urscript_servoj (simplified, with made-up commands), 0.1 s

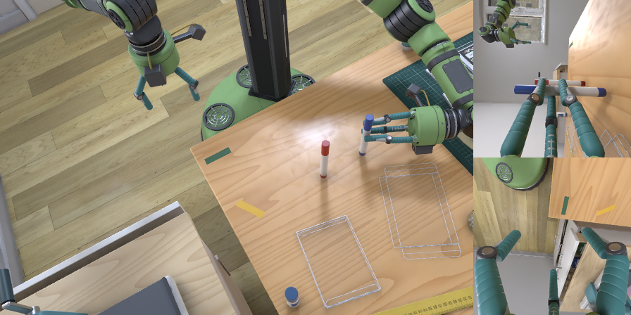R joints 100 -1 -79 69 -84 103 -108, 477 68 974, 0 0 -100, 0 100 0, 102. L joints -3 57 16 49 142 -109 17, 363 463 843, 41 -91 -1, -46 -20 -87, 24. Torso joints 620. Camera 873 503 1636, -39 -32 -87, -40 91 -16
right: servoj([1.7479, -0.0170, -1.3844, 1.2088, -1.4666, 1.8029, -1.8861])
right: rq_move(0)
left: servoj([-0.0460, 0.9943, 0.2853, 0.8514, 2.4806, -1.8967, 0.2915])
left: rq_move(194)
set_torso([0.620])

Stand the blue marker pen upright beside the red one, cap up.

right: servoj([1.7478, -0.0175, -1.3845, 1.2079, -1.4665, 1.8031, -1.8866])
left: servoj([-0.0242, 0.9906, 0.2693, 0.8251, 2.4697, -1.9063, 0.2799])
left: rq_move(206)
